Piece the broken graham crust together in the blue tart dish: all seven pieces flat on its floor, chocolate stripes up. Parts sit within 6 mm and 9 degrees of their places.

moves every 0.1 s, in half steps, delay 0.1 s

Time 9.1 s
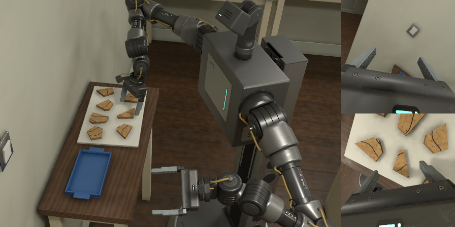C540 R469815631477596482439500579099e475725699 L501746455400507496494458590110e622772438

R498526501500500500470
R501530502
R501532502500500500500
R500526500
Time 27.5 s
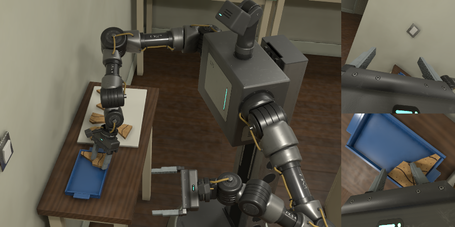C540 R445824553472592473431500572062e456729625 L501746455400507496494457590110e622772439

hold
R500500500
hold
hold
R500494500
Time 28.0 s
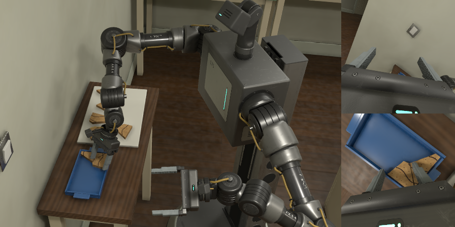C540 R445824553472592473431500572071e456729625 L501746455400507496494457590110e622772439

R499484503500500500516
R497466512499504503500
R495452527498508505500
R489450554496516506500e497456548
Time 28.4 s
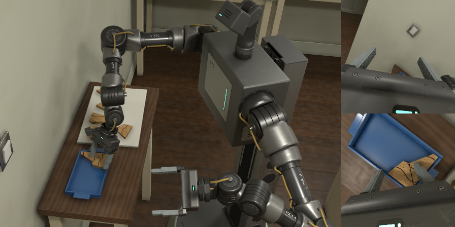C540 R445821554471592473431500573085e456726626 L501746455400507496494457590110e622772439

R482458582495522507500
R475476605495528507500
R473494618495532507500
R472508625496534506500
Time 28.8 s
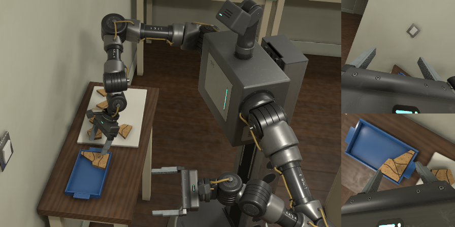C540 R442812568463589474442499581087e455720638 L501746455400507496494457590110e622772439

R473516622497534504500e507506588
R476518607497530504500
R482516587497524504500
R489512556499516503500
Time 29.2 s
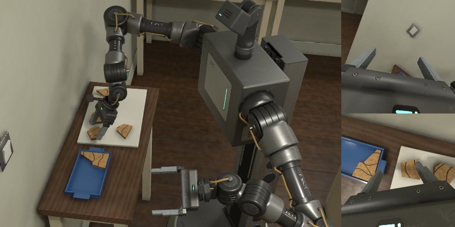C540 R437815592455587481462500592087e457721656 L501746455400507496494457590110e622772439

R492506530501510502500
R496502511
hold
hold
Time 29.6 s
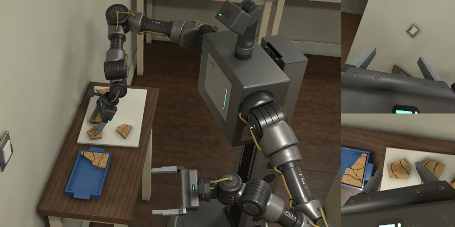C540 R435816600452587485469500595087e458723662 L501746455400507496494458590110e622772439

hold
R500508500
R500516500
R500524500
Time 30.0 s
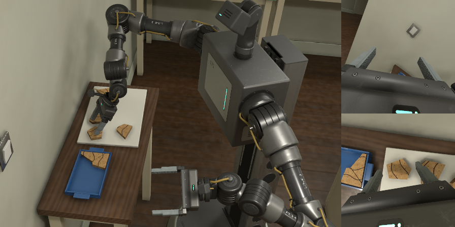C540 R435817600452587485469500595087e458723662 L501746455400507496494458590110e622772439

R500526500
R500526500
R500520500
R500512500
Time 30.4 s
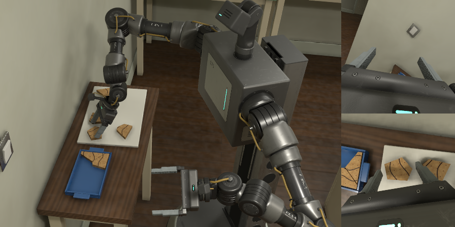C540 R435822600453587485469500595087e457727662 L501746455400507496494457590110e622772439

R500508500
hold
hold
hold
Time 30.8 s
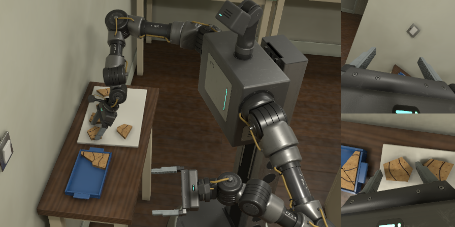C540 R435824600452587485469500595087e457729662 L501746455400507496494457590110e622772439

R502498499500500500483
hold
R500500500
hold
hold
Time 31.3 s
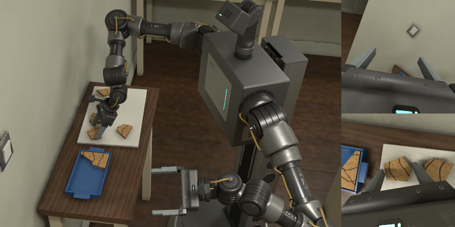C540 R435823599452587485469500595073e457728662 L501746455400507496494457590110e622772439

hold
R500500500500500500497
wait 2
R500496500
R501490497
R503476488501494497500
R505464469503482496500
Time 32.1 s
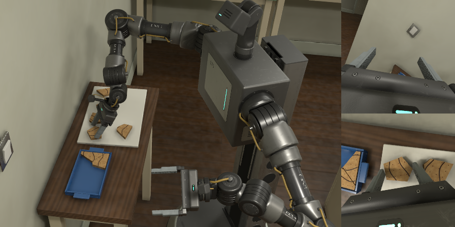C540 R435823599452587485469500595072e457728662 L501746455400507496494457590110e622772439

R508462434505462493500e498462472
R512468401506442490500
R516480372506424490500
R520494357503414492500
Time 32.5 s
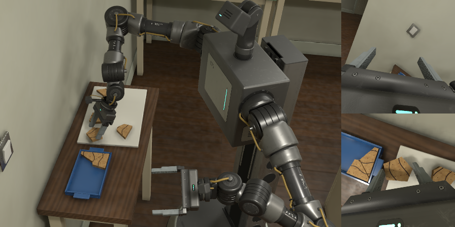C540 R436816588461589477448499585072e457722656 L501746455400507496494458590110e622772438

R521506350496408497500e491516422
R522512352491410500500e495520420
R518514371488422503500e498522428
R515516393487436504500
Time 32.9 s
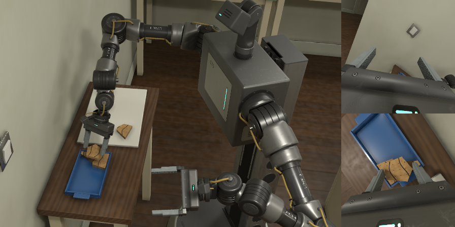C540 R440816559483590460409501541072e455724642 L501746455400507496494458590110e622772439

R509510431489458505500
R506506462493476503500
hold
hold
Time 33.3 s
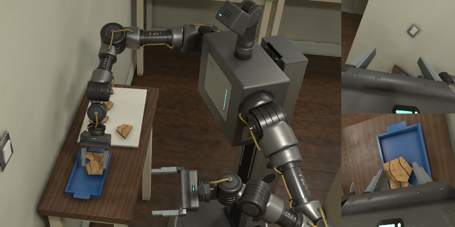C540 R443818543495587451400500509072e455728632 L501746455400507496494457590110e622772439

hold
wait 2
R500500500
R500502500
R500506500
